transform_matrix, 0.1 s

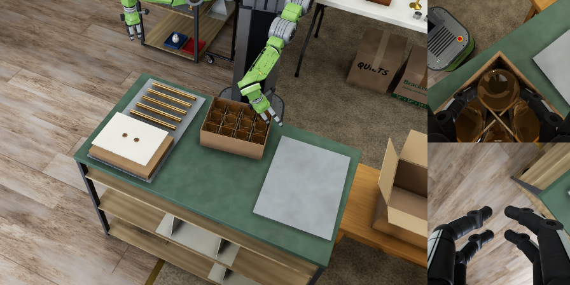R 268 -616 147, 0 0 -100, 81 59 0, 15, tips 19 -15 146, 18 15 147, -18 15 146, -18 -15 147. L 583 111 105, -30 34 -89, 75 67 0, 126, tips 18 98 131, 18 -104 128, -18 -36 149, -18 36 148. Base. Camera 1838 112 1482, -60 -11 -79, -22 97 3
right matrix: -0.589 0.808 0.000 0.268 0.808 0.589 0.003 -0.616 0.003 0.001 -1.000 0.147; gripper: 0.015; thumb: 0.019 -0.015 0.146; index: 0.018 0.015 0.147; middle: -0.018 0.015 0.146; ring: -0.018 -0.015 0.147
left matrix: -0.596 0.745 -0.298 0.583 0.663 0.667 0.340 0.111 0.452 0.005 -0.892 0.105; gripper: 0.126; thumb: 0.018 0.098 0.131; index: 0.018 -0.104 0.128; middle: -0.018 -0.036 0.149; ring: -0.018 0.036 0.148
base: 0.000 0.000 0.000

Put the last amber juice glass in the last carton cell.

right matrix: -0.589 0.808 0.000 0.268 0.808 0.589 0.003 -0.617 0.002 0.002 -1.000 0.148; index: 0.018 0.016 0.147; middle: -0.018 0.016 0.146
left matrix: -0.595 0.747 -0.297 0.583 0.664 0.665 0.341 0.112 0.452 0.005 -0.892 0.106; thumb: 0.018 0.098 0.130; middle: -0.018 -0.033 0.148; ring: -0.018 0.034 0.148
